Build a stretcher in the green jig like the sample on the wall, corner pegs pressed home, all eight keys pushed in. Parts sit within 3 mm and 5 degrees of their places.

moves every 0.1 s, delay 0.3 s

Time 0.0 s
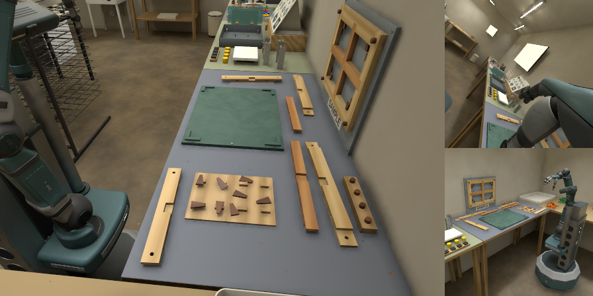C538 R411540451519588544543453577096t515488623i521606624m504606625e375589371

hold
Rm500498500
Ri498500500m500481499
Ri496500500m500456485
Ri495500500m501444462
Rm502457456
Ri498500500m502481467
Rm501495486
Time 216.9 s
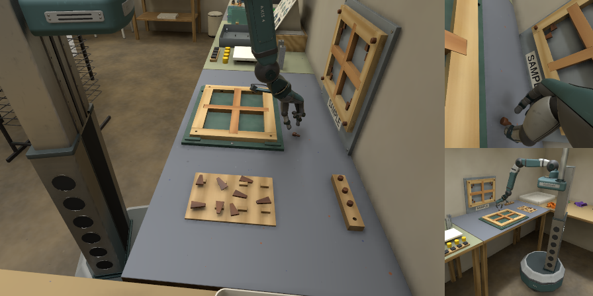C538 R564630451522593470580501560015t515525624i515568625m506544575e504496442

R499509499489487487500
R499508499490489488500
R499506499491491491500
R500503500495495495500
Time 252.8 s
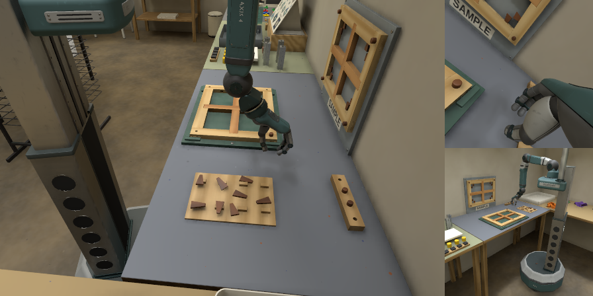C538 R544624405499600500598501480027t515526624i524568625m506568626e503484409

R555499464500504499500
R554499464500504499500
R552501467500503499500
R538510475500502499500
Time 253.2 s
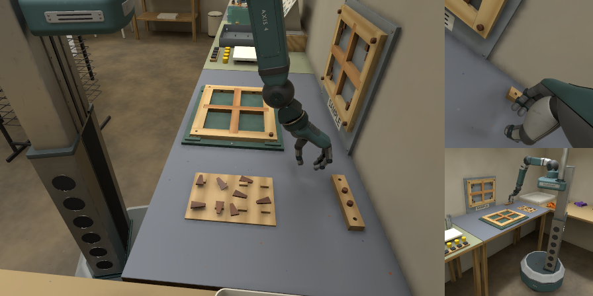C538 R567624389499600500596501473027t515526624i524568625m506568626e502492403

R522517485
R509513494
R502505498500500499500
R500501500
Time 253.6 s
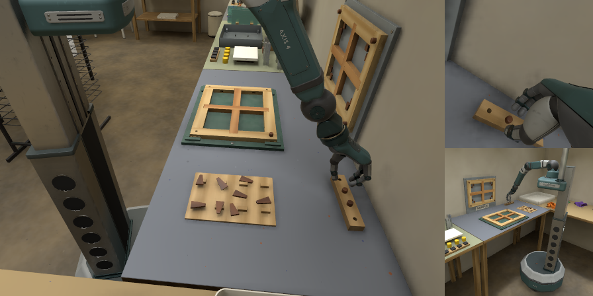C538 R584628377499600500595501469027t515526624i524568625m506568626e501508401

hold
R500501500
R500504500
R499507500
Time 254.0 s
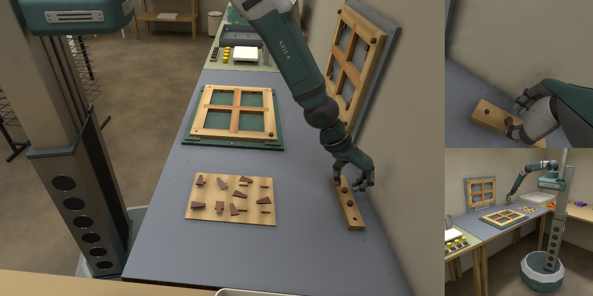C538 R584629377500600500595500469027t515526624i524568625m506568626e500510401

R499509500
R500509500
R500506500
hold
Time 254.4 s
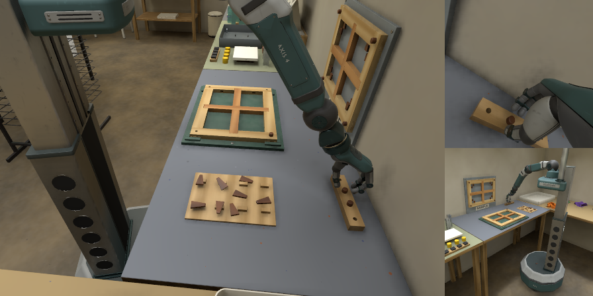C538 R584631377500600500595500469027t515526624i524568625m506568626e500512401

hold
hold
R500500500m501500500
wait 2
Rt500510500i500495500m500495500
hold
Rt500505500i500495500m499494500
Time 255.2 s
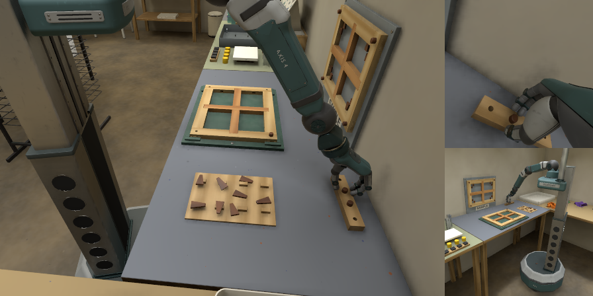C538 R584633377500600500595500469027t515526624i524568625m507568625e499515401

Rt500504500i500494500m500494500
Rt500499500i500495500m500495500
Rt502518494i498492497m500492496
Rt504534484i497485493m499486492
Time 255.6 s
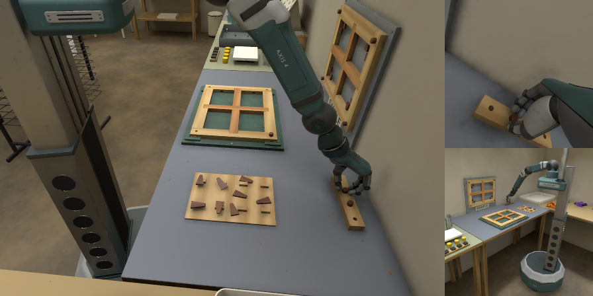C538 R584633377500600500595500469013t515533625i524562626m506562626e499515401

Rt505539480i497482492m498483491
Rt503528487i497484494m499486493
Rt503524489
R500496500t502508496i497491497m502497499
